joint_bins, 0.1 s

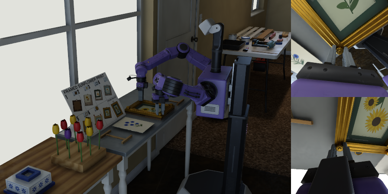R joints 122 6 52 75 108 84 17, 545 -15 45, 0 1 -100, -17 99 1, 24. L joints 138 60 51 137 81 92 -17, 347 191 45, 0 0 -100, -84 -54 0, 24. Torso joints 572. Base. Camera -247 2170 881, 31 -89 -34, -94 -33 0

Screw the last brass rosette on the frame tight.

129 127 125 128 133 126 170 35 129 127 127 128 129 127 85 35 128 128 128 128
